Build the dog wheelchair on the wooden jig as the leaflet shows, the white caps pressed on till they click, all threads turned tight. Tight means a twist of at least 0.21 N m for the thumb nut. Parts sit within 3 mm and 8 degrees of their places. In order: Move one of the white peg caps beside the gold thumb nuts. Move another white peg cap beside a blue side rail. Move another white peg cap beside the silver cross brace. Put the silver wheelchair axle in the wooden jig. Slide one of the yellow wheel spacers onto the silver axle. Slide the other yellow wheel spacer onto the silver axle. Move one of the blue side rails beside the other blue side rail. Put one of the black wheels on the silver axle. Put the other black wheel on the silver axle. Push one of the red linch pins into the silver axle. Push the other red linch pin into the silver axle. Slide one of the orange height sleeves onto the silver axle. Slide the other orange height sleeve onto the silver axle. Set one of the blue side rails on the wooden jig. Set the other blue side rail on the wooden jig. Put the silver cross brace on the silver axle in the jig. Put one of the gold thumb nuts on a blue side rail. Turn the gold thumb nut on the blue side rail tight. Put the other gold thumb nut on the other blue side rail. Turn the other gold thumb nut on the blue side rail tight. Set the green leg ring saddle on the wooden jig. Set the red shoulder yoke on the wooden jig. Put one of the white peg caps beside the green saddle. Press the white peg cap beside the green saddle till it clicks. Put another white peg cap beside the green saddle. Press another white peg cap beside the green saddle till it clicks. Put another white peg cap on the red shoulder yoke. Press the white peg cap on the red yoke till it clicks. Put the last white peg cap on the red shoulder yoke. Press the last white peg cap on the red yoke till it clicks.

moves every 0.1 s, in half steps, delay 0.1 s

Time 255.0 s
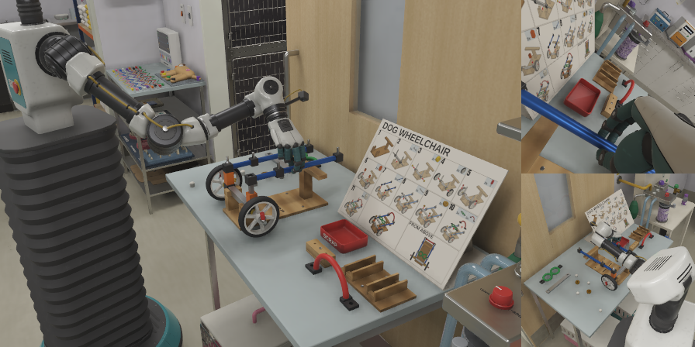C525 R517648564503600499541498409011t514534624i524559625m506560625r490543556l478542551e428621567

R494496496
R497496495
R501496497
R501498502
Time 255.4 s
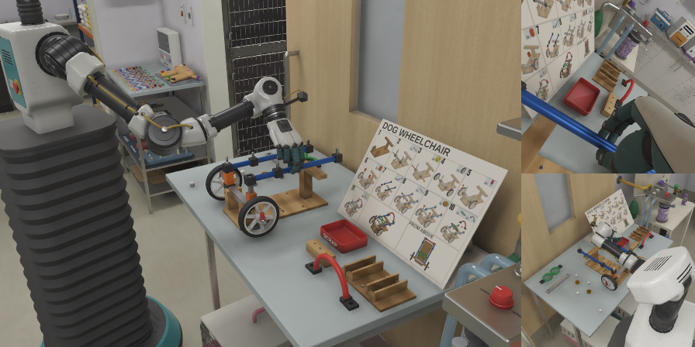C525 R517648563503600499541498409011t515534624i523559625m506560625r490543556l478542551e428621566

R500496504
R497496504
R494496501
hold
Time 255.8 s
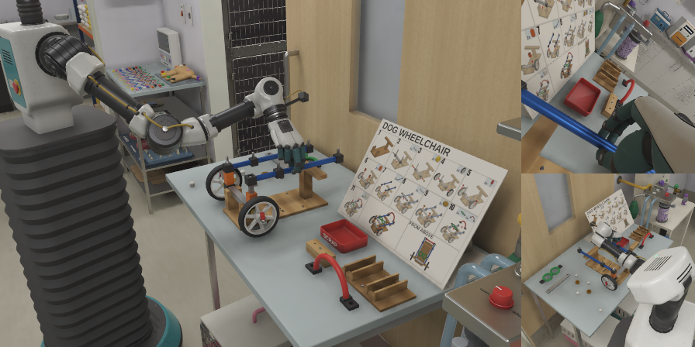C525 R517649563503600499541498409011t515534624i523559625m506560625r490543556l478542551e428621567

R496496500
hold
hold
R496498502
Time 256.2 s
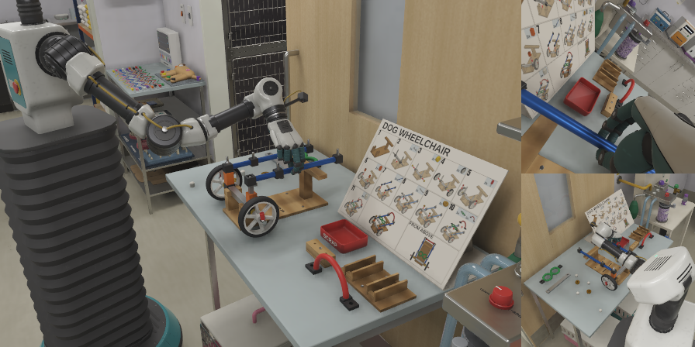C525 R517649563503600499541498409011t515534624i523559625m506560625r490543556l478542551e428621567

R496500502
R496504500
R496504500
R497504499
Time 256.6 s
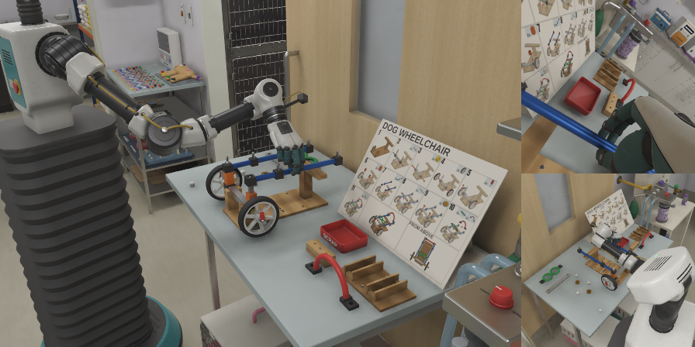C525 R517650563503600499541498409011t515534624i523559625m506560625r490543556l478542551e428621567

R499504498
R498504501
R497504504
R497502504
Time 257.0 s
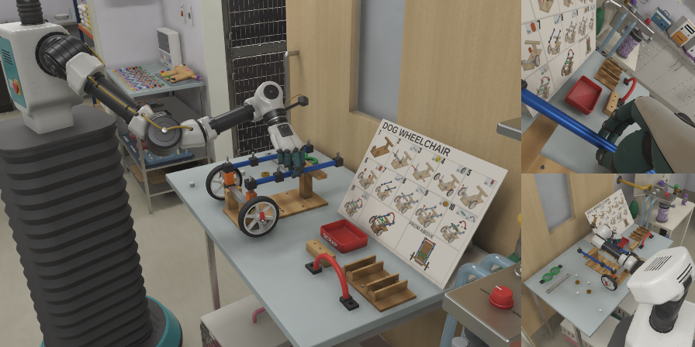C525 R517652563503600499541498409011t515534624i523559625m506560625r490543556l478542551e427622567

R495502503
R496504500
R496504500
R497504499
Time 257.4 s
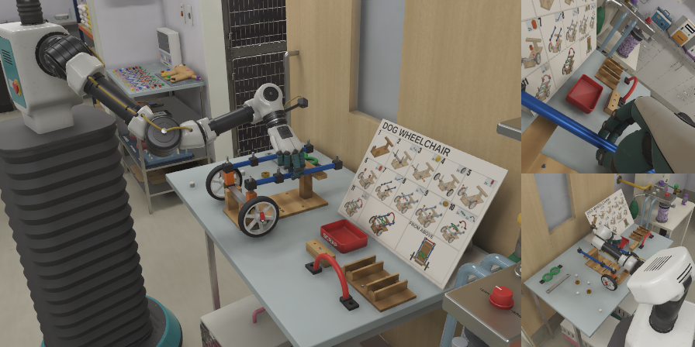C525 R517653563503600499541498409011t515534624i523559625m506560625r490543556l478542551e427622567

R497504499
R497504499
R496504502
hold
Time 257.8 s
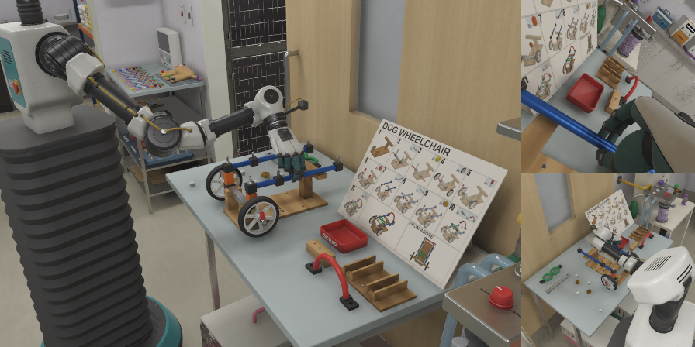C525 R517655563503600499541498409011t515534624i523559625m506560625r490543556l478542551e427623567

R496498502
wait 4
Rt502515495m500494498
Rt501512496i499493497m500495498
Rt500504499i500498499m500498499
Rt500499500i500501500m500501500
Rt500497500i500503500m500503500
Rt500495500i500505500m500505500
Rt501492500i500509500m500508500r500498503l501499504
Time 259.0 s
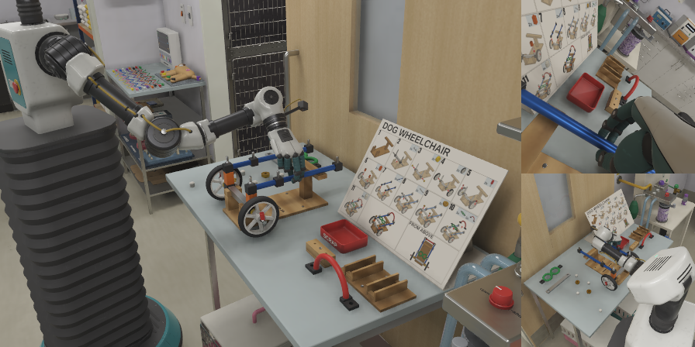C525 R517655563503600499541498409015t514532624i524561625m506562625r490543556l478542551e427623568

Rt501494500i500507500m500506500r500497504l500499503
Ri500504500r500498506l501498506
Rt500499500r500499503l500499503
Rr500500502
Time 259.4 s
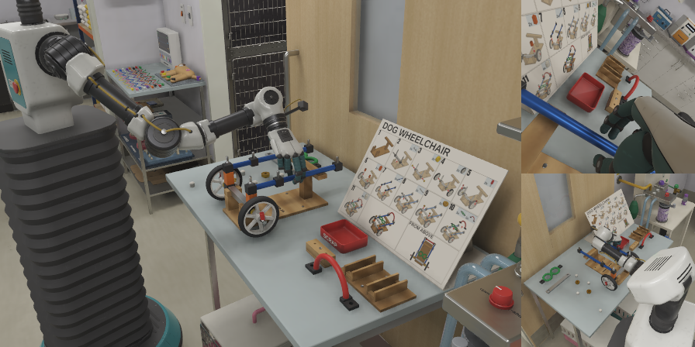C525 R517655563503600499541498409029t515525624i524569625m506569625r490540561l478540555e427623568

Rr500500502l500500502
hold
Rr500500502
Rr500500502l501500502
Rr500500502
Rr500500502
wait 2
R496476500
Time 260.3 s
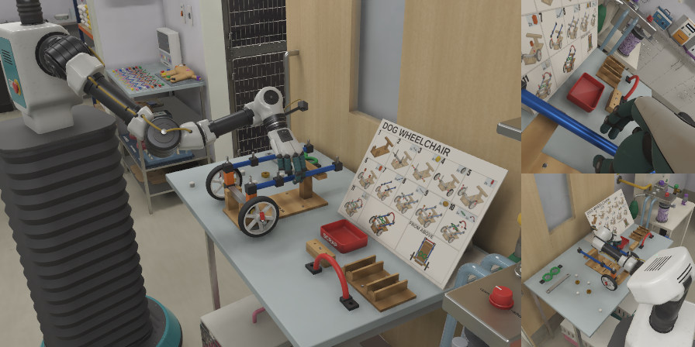C525 R517655563503600499541498409029t515525624i524569625m506569625r490540566l479539559e427623568

R496458500
R497446499
R498450501
R498464501
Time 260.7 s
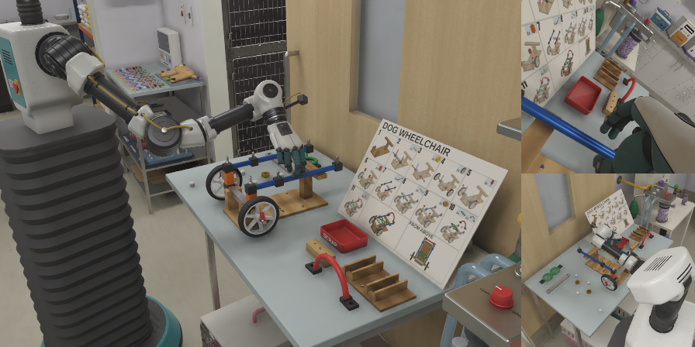C525 R517650563503600499541498409029t515525624i524569625m506569625r490540566l479539559e428621567

hold
hold
hold
R496488520500490500500t500493500i500507500m500507500
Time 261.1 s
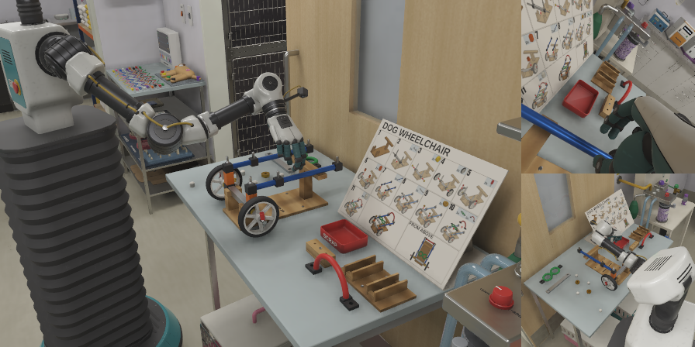C525 R517645563503600499541498409029t515525624i524569625m506569625r490540566l479539559e429620566

R495482540500482500500
R492480563500472500500
R490482578500464500500
R490484587500460500500
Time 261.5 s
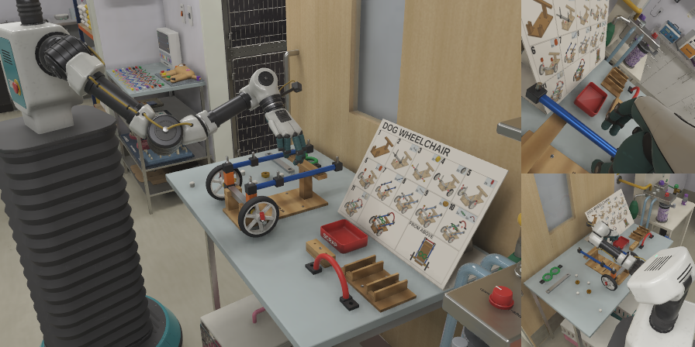C525 R516643572503600499554498416043t515518624i524576625m506576625r490540566l479539559e428621568

R491486588500460500500
R491486588500462500500
R491486588500460500500
R491486588500460500500
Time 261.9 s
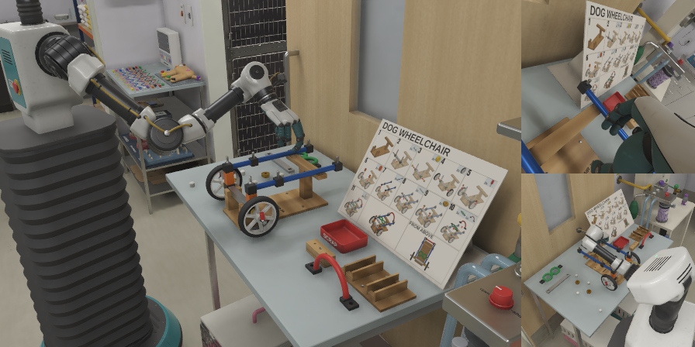C525 R514641590503600500575497434043t515518624i524576625m506576625r490540566l479539559e426625576

R490490587501460502500
R490490587499460503500
R490492587500460500500
R491494588500462500500
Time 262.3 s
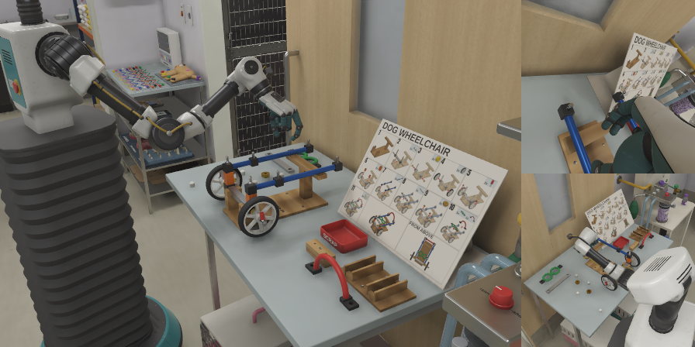C525 R513639607502600500591498458043t515518624i524576625m506576625r490540566l479539559e425628586

R491498588500462500500
R490502587500460500500
R490506587500460500500
R490512587500460500500
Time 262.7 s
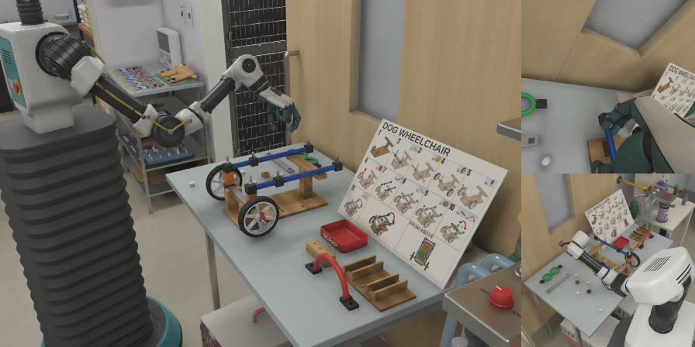C525 R512640625502600500599498484043t515518624i524576625m506576625r490540566l479539559e423629597

R490518587500462500500
R491526588500460500500
R490534587501460502500
R490548587501460502500
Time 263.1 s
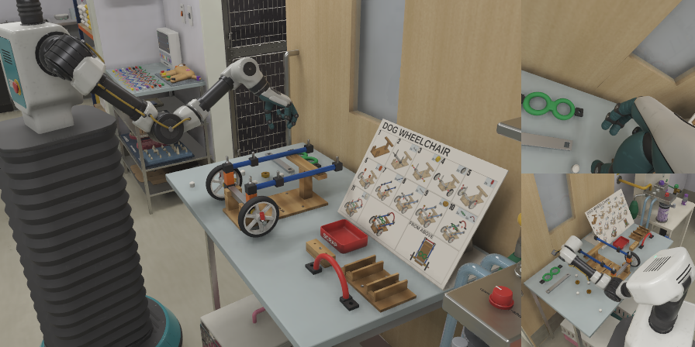C525 R510646645501600500599500515043t515518624i524576625m506576625r490540566l479539559e420629608

R491562584502462499500
R491578575502468499500
R492586562500472500500
R493582541500480500500
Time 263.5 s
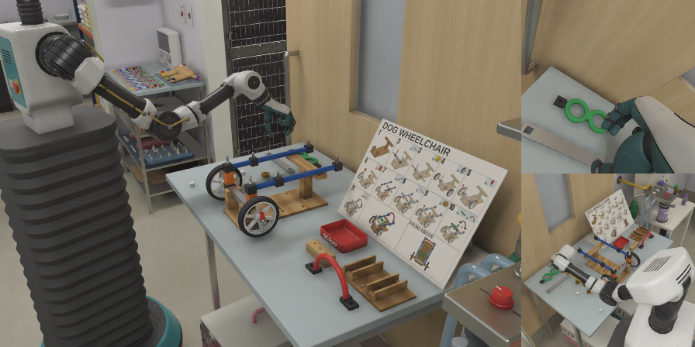C525 R509659659500600500593500536043t515518624i524576625m506576625r490540566l479539559e417629614

R494570525502488499500
R496550511
R495530504
R497512499
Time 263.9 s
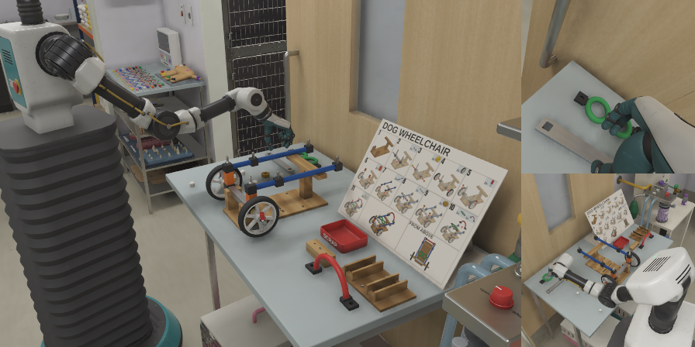C525 R508672664500600500590500543043t515518624i524576625m506576625r490540566l479539559e416629616

R497502499
hold
hold
R498516501
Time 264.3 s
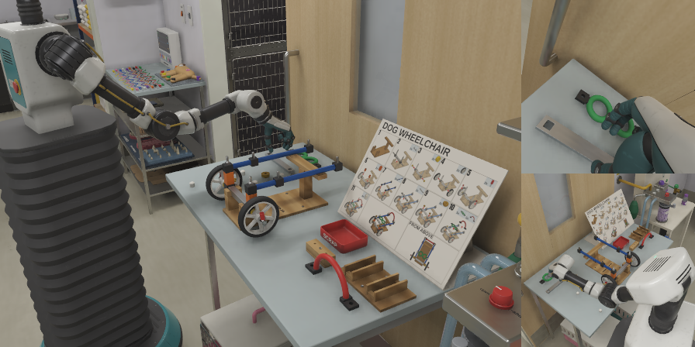C525 R508673664500600501590500543043t515518624i524576625m506576625r490540566l479539559e415630616

R498536501
R496548500497500499500
R497544499
R497534499
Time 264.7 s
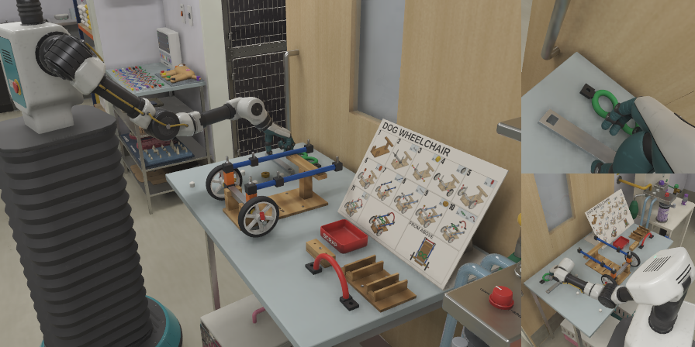C525 R508681664500600500590500543043t515518624i524576625m506576625r490540566l479539559e415630617

R498524501
R498510501
hold
hold
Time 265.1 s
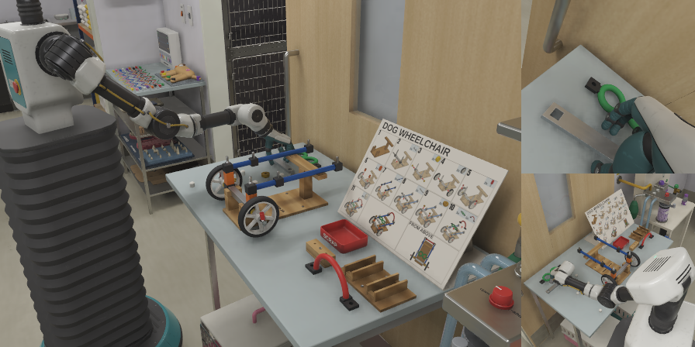C525 R509686664500600500590500543043t515517624i524576625m506576625r490540566l479539559e415629618

Rt500505500i500495500m500495500
hold
Rt500505500m500495500
Rt500505500i500495500m500495500
Rm500495500
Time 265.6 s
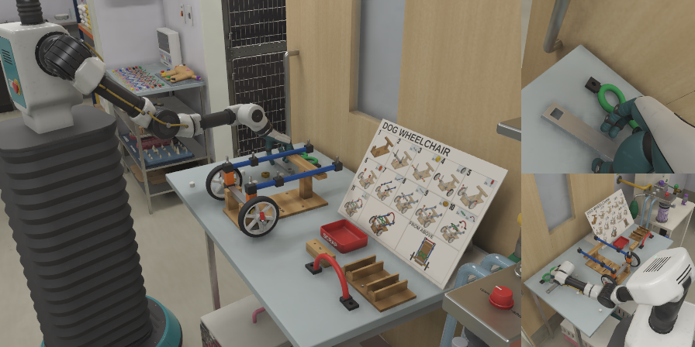C525 R508686664500600500590500543036t515521624i524571625m506571625r490540566l479539559e416629618

Rt500504500i500496500m500495500
Rt500505500i500495500m500495500
Rt500505500m500495500
Rt500505500i500495500m500495500
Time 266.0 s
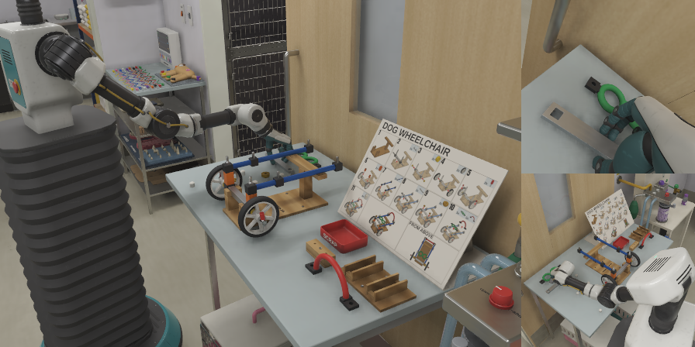C525 R509686664500600500590500543027t515524625i524566625m506565625r490540566l479539559e416629618

Rt500506500i500495500m500495500
Rt500501500i500495500m500500499
Rt500505499i500499500m500498499
Rt501513496i499496498m500495497r500500498l500500499
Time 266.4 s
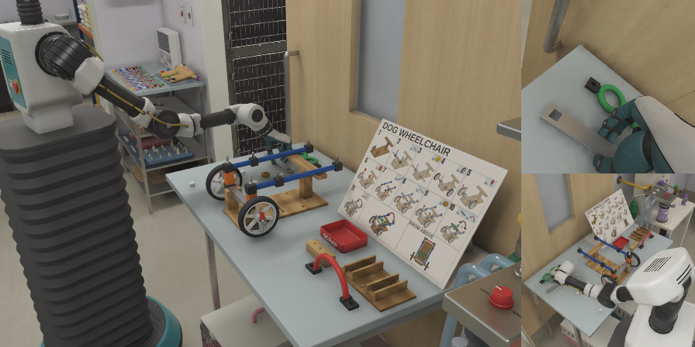C525 R509686664500600500590500543021t515525625i524562626m506562626r490540566l479539559e416629618

Rt502521494i499493497m500491497r500500497l500500497
R496498500t502522493i498491496m499490496l501500497
R496490500r500500497
R498482501m499490496r500500497l501501498
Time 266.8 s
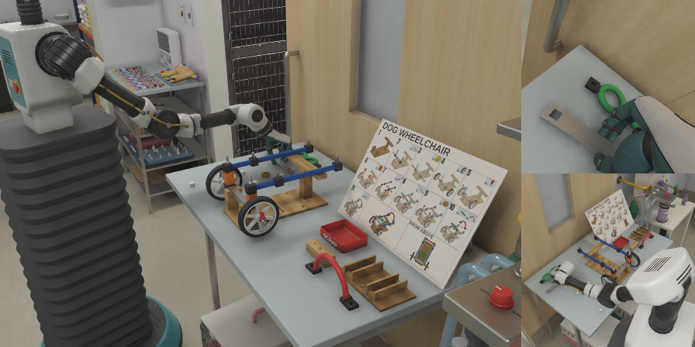C525 R508686664500600500590500543019t515528624i523562625m506561625r490540563l479540557e415629617

R498468501i499490497l501500498
R498458501r500500497l500500498
R496466500l500500498
hold
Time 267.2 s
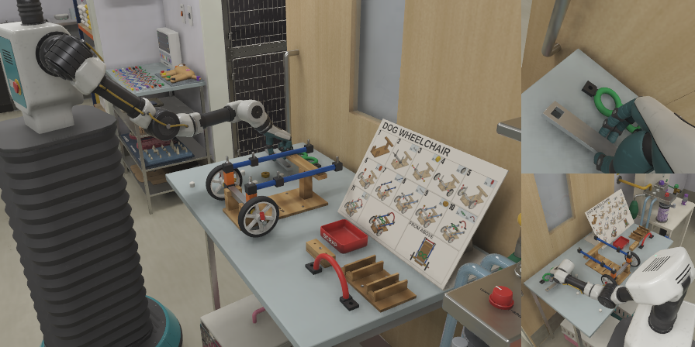C525 R509681664501600500590500543019t515528624i524562625m506562625r490540561l479540555e415630617

Rr500501497l500501498
hold
hold
R497470499r500501499l500501499
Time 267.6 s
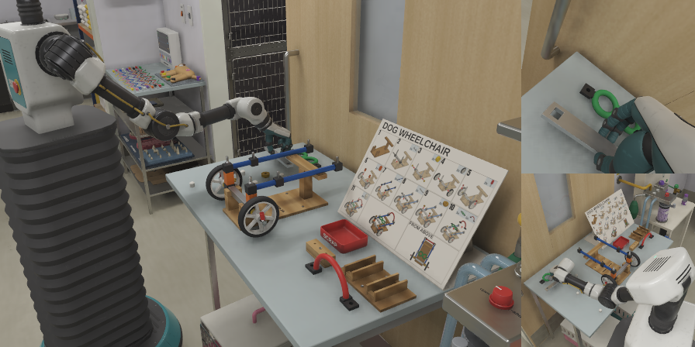C525 R508680664500600500590500543019t515528624i524562625m506562625r490541557l478541552e415630617

R496442497
R497412493500498500500
R494394487t501520494r500501499l500500499
R493384481500496500500
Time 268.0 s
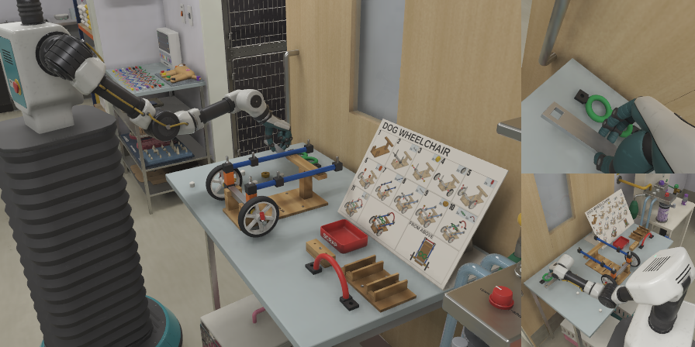C525 R508671663500600500590500543019t515528624i524562625m506562625r490542557l478542551e415630616

R491384476500496500500
R490388465500494500500
R486392456500492500500
R482402440498490501500
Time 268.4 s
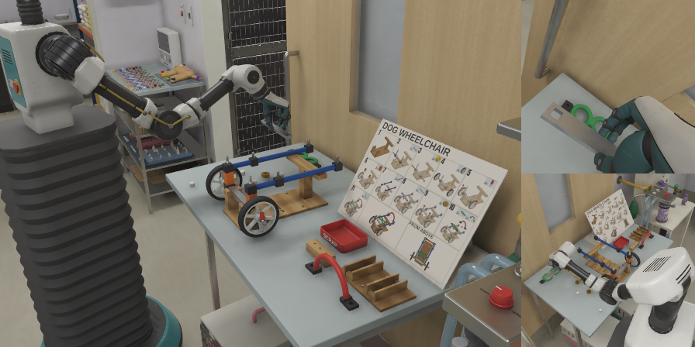C525 R507646657501600500589499546019t515528624i524562625m506562625r490542556l478542551e420628611

R479418424498488501500
R477446405500486500500
R474472393499482498500
R471496388497482499500
